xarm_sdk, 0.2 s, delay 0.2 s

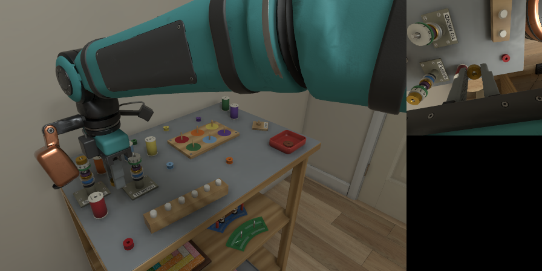R 636 75 110, 0 0 -100, -100 1 0, 23. Camera 183 214 456, 66 -56 -50, -66 -75 -3
arm.set_servo_cartesian([635.8, 74.6, 110.4, -179.9, -0.1, -90.4])
arm.set_gripper_position(181)

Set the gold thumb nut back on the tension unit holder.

arm.set_servo_cartesian([674.0, 30.3, 146.0, -180.1, -0.1, -42.9])
arm.set_gripper_position(106)
